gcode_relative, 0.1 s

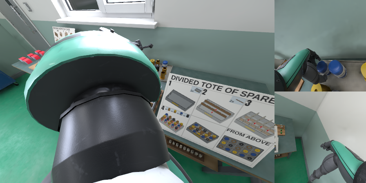R 418 -310 527, 0 0 -100, 100 0 0, 96, tips 15 -12 123, 21 106 124, 4 106 125, -13 107 122, -28 104 102. L 315 859 58, 3 18 -98, -18 -97 -18, 37, tips 15 -11 124, 15 -82 125, 6 -44 75, -10 -40 66, -21 -39 60. Base. Head 71 48. Camera 63 74 532, 15 63 -76, 94 -33 -8

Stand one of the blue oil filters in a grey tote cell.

T2 G91 G1 X0.0 Y0.0 Z0.0 A0.0 B0.0 C0.0 S35.2
T2 M100 (thumb) -0.8 -2.4 0.1
T2 M100 (index) 0.0 2.4 0.0
